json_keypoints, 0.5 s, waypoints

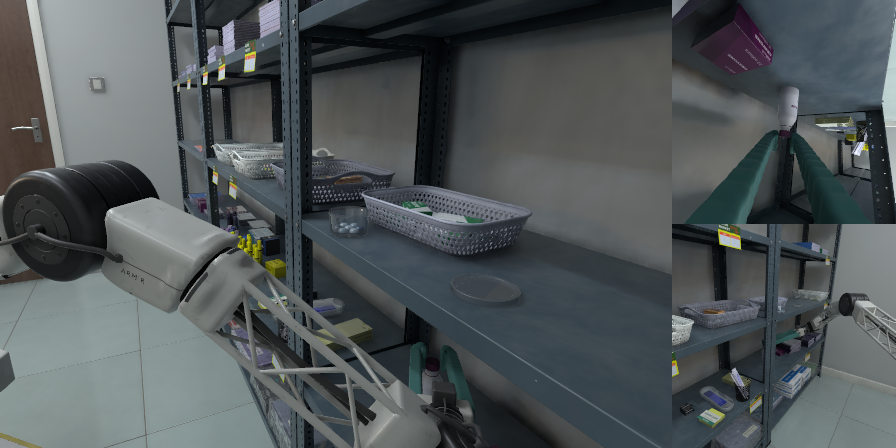R 1133 432 147, -12 96 -27, -99 -12 0, 27. Camera 1171 -335 644, -30 91 -27, 95 32 1
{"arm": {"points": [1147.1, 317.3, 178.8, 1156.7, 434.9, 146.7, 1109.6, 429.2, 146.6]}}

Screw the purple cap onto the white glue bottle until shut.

{"arm": {"points": [1148.2, 315.3, 172.5, 1144.2, 430.9, 138.9, 1124.1, 428.4, 139.0]}}
